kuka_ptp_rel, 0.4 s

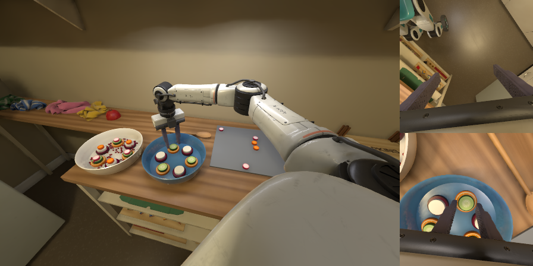R joints 90 39 -95 67 -89 86 41, 577 -294 901, 0 -1 -100, -20 -98 1, 45. L joints 14 136 3 93 137 -104 4, 305 447 1235, 0 0 -100, 0 100 0, 128. Torso joints 360. Base. Head -43 38. Camera 133 -59 1342, 58 -54 -61, -68 -73 0

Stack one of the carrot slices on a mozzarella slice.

R: PTP_REL {A1 3.67, A2 9.24, A3 1.22, A4 9.81, A5 0.80, A6 4.15, A7 0.54}
